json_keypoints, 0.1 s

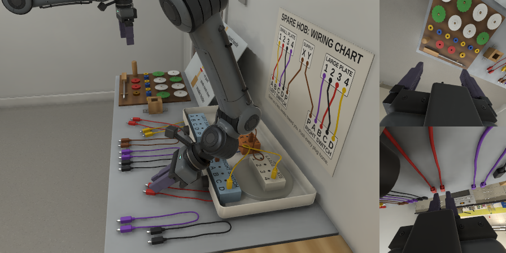R 105 -441 38, -64 36 -68, -49 -87 0, 17. L 214 238 215, 0 0 -100, 0 -100 0, 94. Base. Camera -61 -1012 589, 35 77 -54, 91 -40 1
{"right": {"points": [181.5, -484.1, 119.9, 113.8, -425.2, 38.1, 95.8, -457.3, 38.2]}, "left": {"points": [214.1, 238.4, 335.0, 214.1, 181.3, 215.0, 214.1, 295.3, 215.0]}, "base": [0.0, 0.0, 0.000]}

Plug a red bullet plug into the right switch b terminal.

{"right": {"points": [173.2, -485.3, 107.7, 107.8, -423.9, 26.0, 88.6, -455.2, 26.1]}, "left": {"points": [214.4, 238.5, 335.1, 214.4, 181.5, 215.1, 214.5, 295.5, 215.1]}}
